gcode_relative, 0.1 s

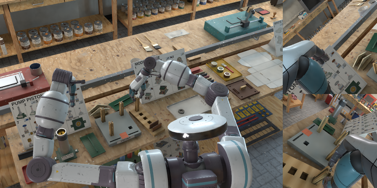R 779 148 137, 0 -1 -100, -41 91 -1, 16, tips 22 32 153, 23 83 155, 8 54 93. L 661 541 304, 0 0 -100, -100 0 0, 119, tips 22 14 152, 30 -130 154, 6 -130 154. Camera -663 388 1449, 74 -14 -66, -16 -99 3

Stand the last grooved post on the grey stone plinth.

T1 G91 G1 X0.0 Y-0.1 Z-2.5 A0.0 B0.0 C0.0 S11.2
T1 M100 (thumb) -0.9 0.8 0.0
T1 M100 (index) -0.5 -1.7 0.0
